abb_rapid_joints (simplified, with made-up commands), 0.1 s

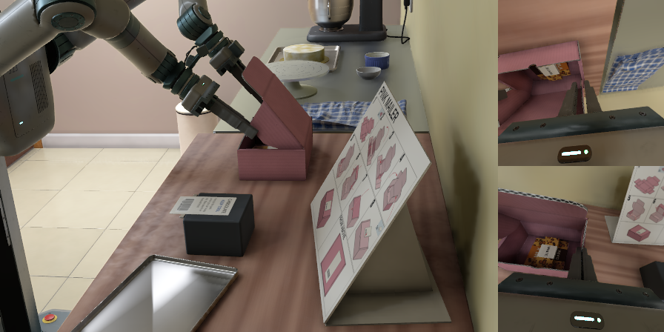R joints 122 16 -127 117 -132 63 116, 700 -44 119, 78 5 -62, 6 -100 1, 2. L joints 124 33 -124 118 -114 63 94, 688 172 132, 64 4 -77, -4 100 1, 18. Torso joints 650. Base. Camera 1027 -1434 619, -22 90 -38, 98 21 -6
T_ROB_R: MoveAbsJ [122.1,15.6,-127.4,117.2,-131.5,62.6,115.7], v10, fine, tool0;
T_ROB_R: g_MoveTo 1.7;
T_ROB_L: MoveAbsJ [123.9,33.0,-123.9,117.7,-114.4,62.5,94.1], v10, fine, tool0;
T_ROB_L: g_MoveTo 17.7;
Set_torso [650.2];
Set_base [0.0,0.0,0.0];

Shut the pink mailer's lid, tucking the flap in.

T_ROB_R: MoveAbsJ [122.1,15.5,-127.5,117.1,-131.4,62.8,115.7], v10, fine, tool0;
T_ROB_R: g_MoveTo 0.4;
T_ROB_L: MoveAbsJ [129.3,36.0,-122.9,118.4,-103.5,63.1,81.2], v300, fine, tool0;
T_ROB_L: g_MoveTo 57.7;
